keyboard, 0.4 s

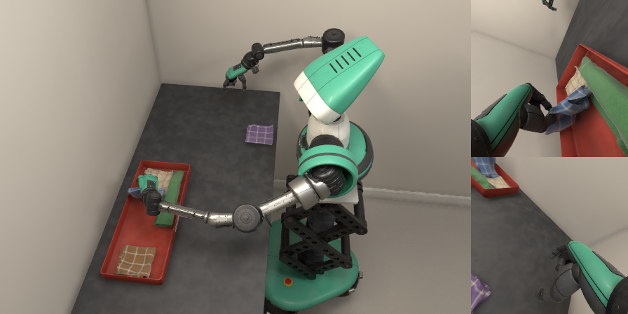R -7 1209 1543, 0 100 -1, -100 0 -5, 47, tips 15 4 124, 15 89 125, 6 43 74, -10 40 66, -21 39 59. L -361 1273 999, -52 78 34, -11 33 -94, 0, tips 15 -39 124, 17 -55 125, 6 -45 65, -10 -43 57, -22 -41 53. Base. Camera 2229, 0 74 68, 100 0 0

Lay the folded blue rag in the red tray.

L> a2 f28 s23 k2
